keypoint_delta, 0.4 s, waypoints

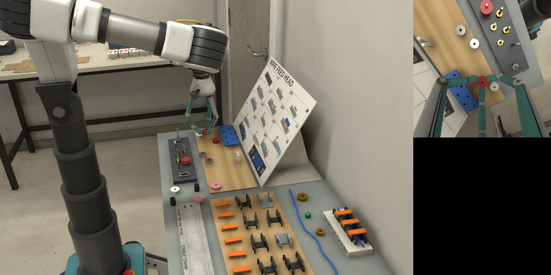R -40 658 1236, 0 100 0, -65 0 76, 21, tips 0 -17 199, 15 9 199, -15 8 199. Camera 715, -3 49 87, 100 5 0

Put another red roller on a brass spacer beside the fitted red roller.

R447488412490499510507500486t500512496i483489493m517491493
